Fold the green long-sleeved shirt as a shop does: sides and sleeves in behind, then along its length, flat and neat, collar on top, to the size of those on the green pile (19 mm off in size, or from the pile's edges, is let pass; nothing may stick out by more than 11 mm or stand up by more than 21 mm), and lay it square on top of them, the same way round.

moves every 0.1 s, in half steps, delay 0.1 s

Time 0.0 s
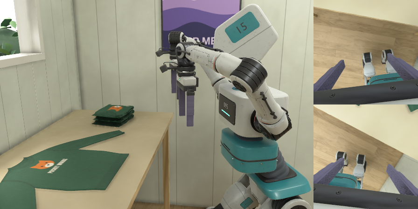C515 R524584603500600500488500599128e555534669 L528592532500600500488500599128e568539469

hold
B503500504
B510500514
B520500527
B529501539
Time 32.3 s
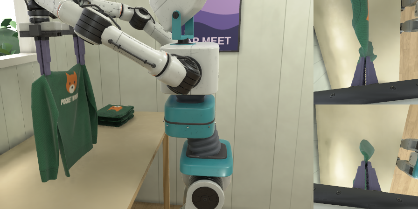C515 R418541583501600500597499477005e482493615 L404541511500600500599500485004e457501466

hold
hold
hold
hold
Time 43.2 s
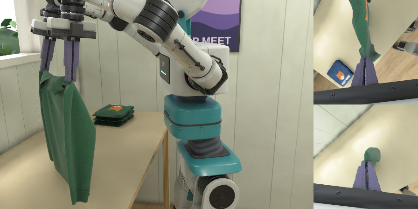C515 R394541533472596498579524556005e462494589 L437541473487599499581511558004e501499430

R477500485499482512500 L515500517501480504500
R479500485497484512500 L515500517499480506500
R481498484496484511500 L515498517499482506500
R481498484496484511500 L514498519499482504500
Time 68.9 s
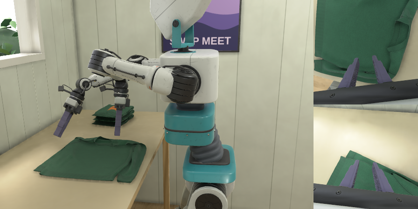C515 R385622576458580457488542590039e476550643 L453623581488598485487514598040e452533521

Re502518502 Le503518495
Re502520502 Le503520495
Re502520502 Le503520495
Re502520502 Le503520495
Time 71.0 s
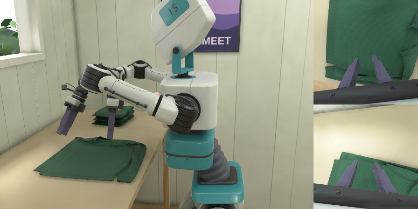C515 R388622582457584467510540591047e479556646 L447621566487599489490510599040e449544497

R524502530505534487500 L463492433503506503500e499502418
R525502526505532487507 L462494441504506501500e501506427
R526502522505532487500 L462496449504506501500e504508433
R526502520505534487507 L462498457504506501500e506508444
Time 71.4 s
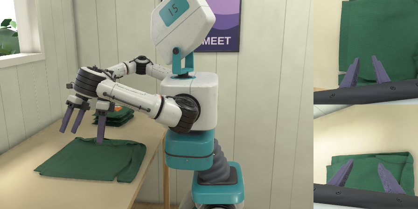C515 R394622590460590482540535585073e481551646 L438618549485599495496504600037e449544478

R527502516503534486500 L464498468503506503500
R528504514503532486508 L464498478505506503500
R530504511501532486500 L464500488503506503500
R536508506497532485508 L461502492501506504500
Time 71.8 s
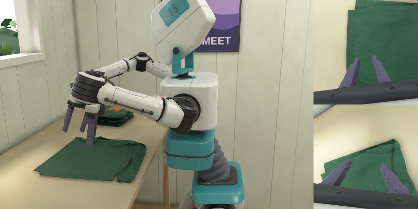C515 R400623594466594495564527572088e481546643 L430618542483599500501500600037e450546467

R540514503497530485500 L460504495499504506500
R545518501497530485508 L460504497499504506500
R547522498497530485500 L458506497501504506500
R549526498497530485508 L453508498501504506500
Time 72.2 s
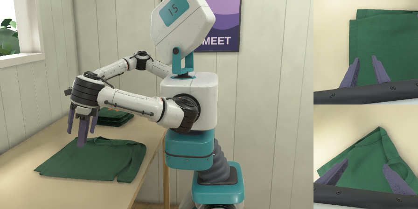C515 R408625595476597500582520554104e481545642 L421618540480598501505500600037e450548466

R550528496495530485500e500496498 L451510500501506506500
R550530496495530485508 L451512502501506504500
R546530496497530485500 L449512501501504504500
R542530497497530485508 L446514503501504506500e496506509
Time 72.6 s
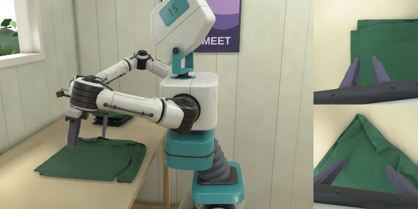C515 R420631595487599501594512532120e482544642 L410621540476597502509500600037e448551467

R535528497495530485500 L442516504501506506500
R529526498497530487500 L441514506501506506500
R521524498498526491500 L441518506501504506500
R516522499498522498500 L439520507501504506500
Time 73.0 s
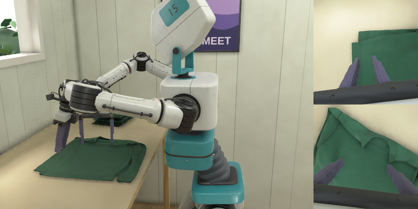C515 R427637594497600500599502511128e481546642 L399624541473596504512500599037e447553470

R512520501500522500500 L437522509501504506500
R510520500500522500500 L436522511501506506500
R508522500500522500500 L434524510501506506500e491522533
R506518501500520500500 L436522513501504506500e494518536
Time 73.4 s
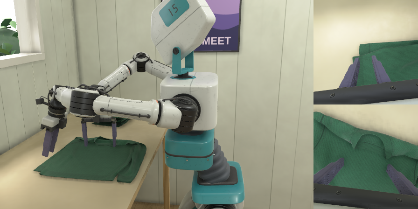C515 R430642594500600500600500493128e481547643 L386628543470595505516500599037e444559476

R502510500500512500500 L461514508501502504500
hold
L498498500
hold
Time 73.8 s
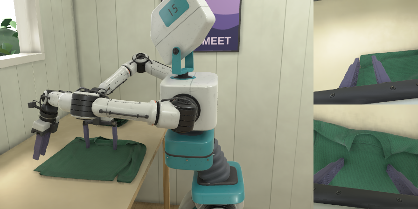C515 R431645594500600500598500481128e480548643 L375632544467594506519500598037e443562481

hold
R503502507
R503504513
R503504515498500500500
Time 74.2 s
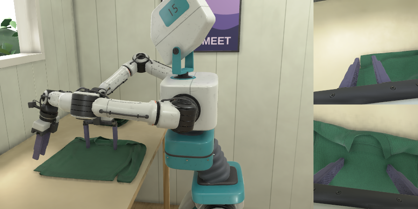C515 R432645595500600500598500481128e481548643 L375632544467594506519500598037e443561481

R504502517
R504500519
R504500521
R504500521
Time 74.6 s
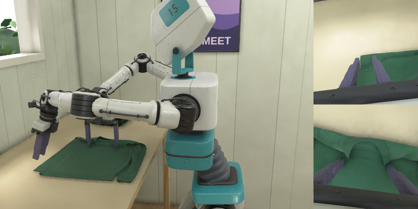C515 R432646599500600499598500481128e482548646 L375632544467594506519500598037e443561481

R503500523e510494510
R505500526
R507500524
R505500526e512510521
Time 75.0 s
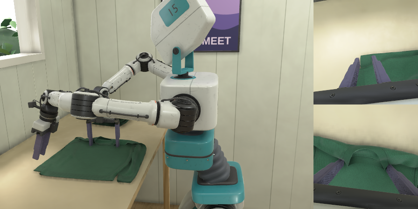C515 R433646604500600500598500481128e485547649 L375632544467594506519500598037e443561481

R504500528e515520528
R506500530e515516526
R506500530
R506500530
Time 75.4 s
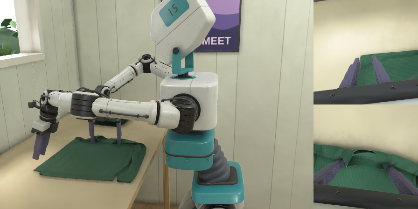C515 R435646611500600499598500481128e488550655 L375632544467594506519500598037e443561481

R505502532
R507500534
R507500534
R507500534
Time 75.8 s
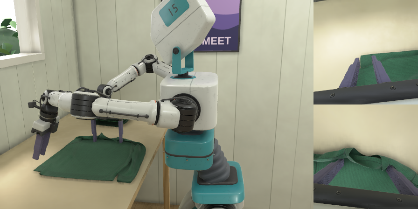C515 R436646617500600499598500481128e492551659 L375632544467594506519500598037e443561481

R507500536
R508500539e523520525
R508500541
R508502541
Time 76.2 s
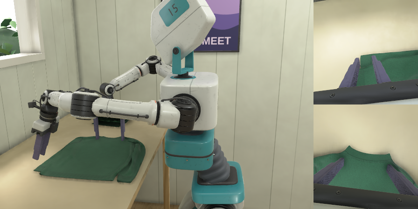C515 R438646626500600499598500481128e497553664 L375632544467594506519500598037e443561481

R507500542
R509500543
R510500541
R505500526
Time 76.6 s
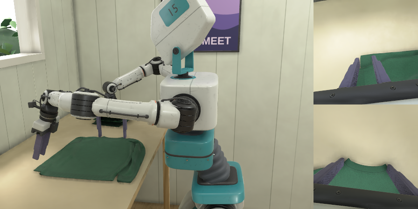C515 R439646635500600499598500481128e502555669 L375632544467594506519500598037e443561481

R500500508
hold
hold
R496484499500500500482 L500510502
R492468500500500500465 L499518504
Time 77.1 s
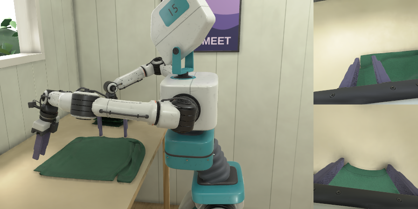C515 R440646638500600499598500481128e504556670 L375632544467594506519500598037e443561481

R488462499 L499522504
R488464499502500500460 L499522504
R490464500502500500460 L497522503
R490464500500500498460 L497520503
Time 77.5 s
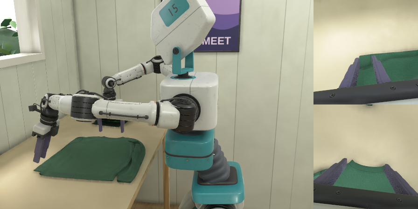C515 R438638638500600500598500481101e504553669 L375637545467594506519500598037e443564482

R488464499500500498476 L497520503
R490464498500500500478 L497522503
R490464500 L499522504
R490466500e496482491 L499518504
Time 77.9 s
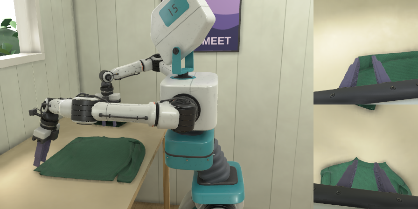C515 R435630637500600500598500481039e503551667 L374641546467594506519500598037e443567483

R494480499 L500512502
hold
hold
hold
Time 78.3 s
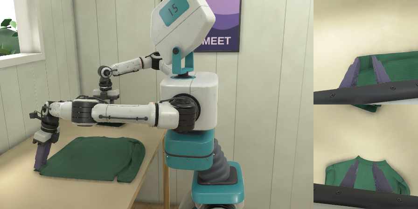C515 R434625637500600500598500481039e503548666 L374644546467594506519500598037e442568484

L498502500
L498508500
L498512500500502502500
L498510500
L500506498
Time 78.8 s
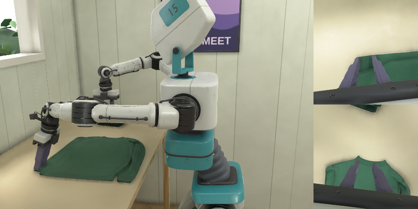C515 R434625637500600500598500481039e503548666 L374645546467594506519500598037e442569484

hold
hold
L500508498
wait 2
L500510498500500498494
hold
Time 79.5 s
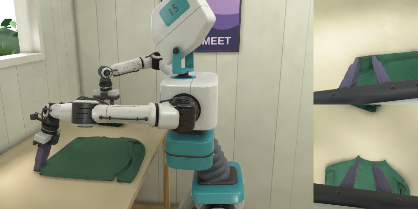C515 R434625637500600500598500481039e503548666 L374645546466594507519500598037e442569484

hold
hold
hold
hold
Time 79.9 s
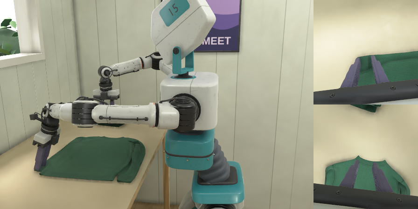C515 R434625637500600500598500481039e503548666 L374645546466594507519500598031e442569484

L500510498500500500496
hold
hold
hold
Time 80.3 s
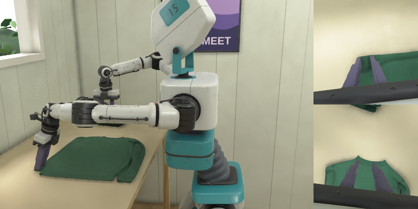C515 R434625637500600500598500481039e503548666 L374645546465594507520500598027e442569483

L500510500500500498495
hold
hold
hold
L502508498500500500495
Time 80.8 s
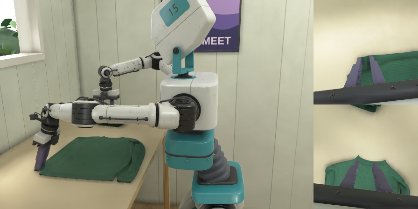C515 R434625637500600500598500481039e503548666 L373645546466594507520500598022e442569483

hold
hold
L502510500
L500510500498498498495
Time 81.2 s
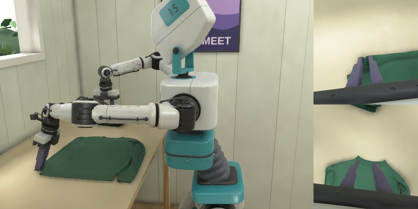C515 R434625637500600500598500481039e503548666 L374645546465593507520500598018e442569483

hold
L502510498
hold
L502512498500500498496
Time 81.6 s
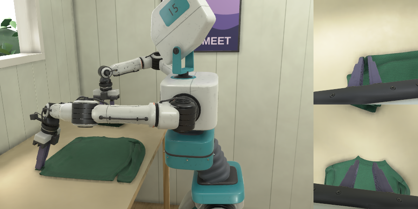C515 R434625637500600500598500481039e503548666 L374645546465594507519500598013e442569484

hold
L502510498
hold
L500510498500500500497
hold
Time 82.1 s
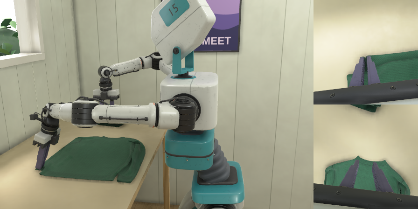C515 R434625637500600500598500481039e503548666 L374645546466594507519500598009e442569484

L502510500500500498503
hold
L502510498498500498495
hold
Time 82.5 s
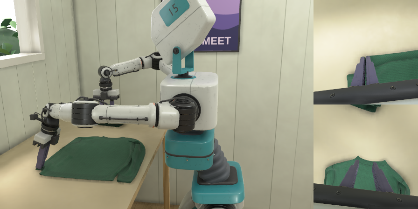C515 R434625637500600500598500481039e503548666 L374645546465594507519499598004e442569483

hold
hold
hold
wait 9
L494500499502504502500
